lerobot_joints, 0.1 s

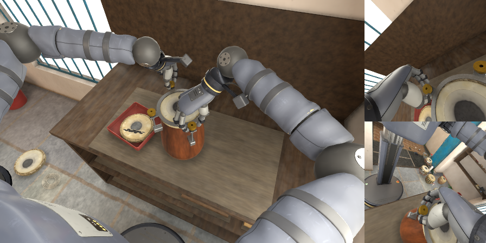R joints 89 32 -88 89 125 -82 -76, 469 -66 294, 0 0 -100, -65 76 0, 26, tips 15 26 125, 24 67 125, 7 68 126, -10 41 64, -22 39 58. L joints 99 27 -101 96 60 -76 86, 611 81 295, 0 -1 -100, -98 -18 0, 25, tips 13 -26 124, 24 -66 125, 6 -66 125, -11 -42 56, -22 -42 51. Torso joints 744. Base. Camera 143 -209 789, 53 29 -80, 43 -90 -4
{"right_j1.pos": 89.2, "right_j2.pos": 32.1, "right_j3.pos": -88.0, "right_j4.pos": 88.5, "right_j5.pos": 125.3, "right_j6.pos": -81.6, "right_j7.pos": -76.2, "right_grip.pos": 27, "right_thumb_x.pos": 14.7, "right_thumb_y.pos": 26.2, "right_thumb_z.pos": 124.6, "right_index_x.pos": 24.3, "right_index_y.pos": 66.5, "right_index_z.pos": 125.2, "right_middle_x.pos": 6.5, "right_middle_y.pos": 67.9, "right_middle_z.pos": 125.6, "right_ring_x.pos": -10.1, "right_ring_y.pos": 40.6, "right_ring_z.pos": 63.8, "right_little_x.pos": -21.6, "right_little_y.pos": 39.1, "right_little_z.pos": 57.5, "left_j1.pos": 99.3, "left_j2.pos": 26.6, "left_j3.pos": -101.4, "left_j4.pos": 95.7, "left_j5.pos": 60.4, "left_j6.pos": -76.2, "left_j7.pos": 85.6, "left_grip.pos": 26, "left_thumb_x.pos": 12.7, "left_thumb_y.pos": -26.0, "left_thumb_z.pos": 123.9, "left_index_x.pos": 23.6, "left_index_y.pos": -66.3, "left_index_z.pos": 125.0, "left_middle_x.pos": 6.3, "left_middle_y.pos": -65.6, "left_middle_z.pos": 124.7, "left_ring_x.pos": -10.5, "left_ring_y.pos": -42.4, "left_ring_z.pos": 56.1, "left_little_x.pos": -22.1, "left_little_y.pos": -41.8, "left_little_z.pos": 51.0, "t1.pos": 744.4, "forward.pos": 0.0, "left.pos": 0.0, "turn_left.pos": 0.0}

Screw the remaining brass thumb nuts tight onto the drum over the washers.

{"right_j1.pos": 89.6, "right_j2.pos": 24.9, "right_j3.pos": -88.3, "right_j4.pos": 81.0, "right_j5.pos": 126.1, "right_j6.pos": -95.0, "right_j7.pos": -94.1, "right_grip.pos": 27, "right_thumb_x.pos": 14.6, "right_thumb_y.pos": 26.5, "right_thumb_z.pos": 124.5, "right_index_x.pos": 24.3, "right_index_y.pos": 66.6, "right_index_z.pos": 125.2, "right_middle_x.pos": 6.5, "right_middle_y.pos": 66.9, "right_middle_z.pos": 125.7, "right_ring_x.pos": -10.1, "right_ring_y.pos": 40.7, "right_ring_z.pos": 64.4, "right_little_x.pos": -21.6, "right_little_y.pos": 39.1, "right_little_z.pos": 59.5, "left_j1.pos": 98.7, "left_j2.pos": 19.7, "left_j3.pos": -100.6, "left_j4.pos": 89.9, "left_j5.pos": 62.3, "left_j6.pos": -90.6, "left_j7.pos": 103.6, "left_grip.pos": 25, "left_thumb_x.pos": 13.2, "left_thumb_y.pos": -26.7, "left_thumb_z.pos": 124.0, "left_index_x.pos": 23.6, "left_index_y.pos": -66.2, "left_index_z.pos": 125.0, "left_middle_x.pos": 6.2, "left_middle_y.pos": -65.1, "left_middle_z.pos": 125.2, "left_ring_x.pos": -10.7, "left_ring_y.pos": -42.6, "left_ring_z.pos": 56.0, "left_little_x.pos": -21.7, "left_little_y.pos": -41.8, "left_little_z.pos": 50.8, "t1.pos": 743.7, "forward.pos": 0.0, "left.pos": 0.0, "turn_left.pos": 0.0}
